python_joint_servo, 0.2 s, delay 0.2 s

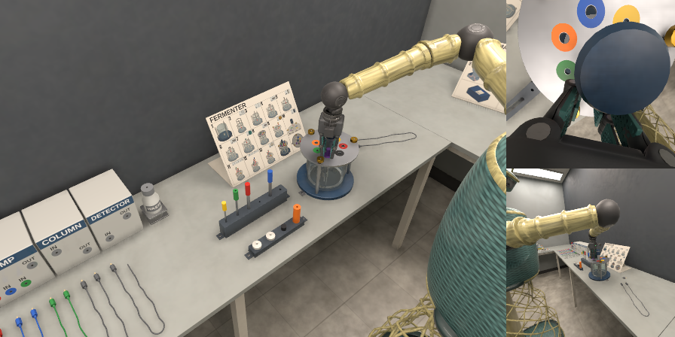R joints 101 35 72 110 -85 -77 -53, 681 -60 202, -1 -1 -100, -81 -58 2, 22. Torso joints 724. Base. Camera -34 775 1112, 60 -42 -68, -59 -80 -3
arm.servo_j([1.761, 0.614, 1.260, 1.913, -1.478, -1.342, -0.928])
arm.gripper.move(0.022)
torso.move(0.724)
base.move(0.000, 0.000, 0.000)

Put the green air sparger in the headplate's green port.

arm.servo_j([1.822, 0.623, 1.309, 1.914, -1.404, -1.410, -0.942])
torso.move(0.722)
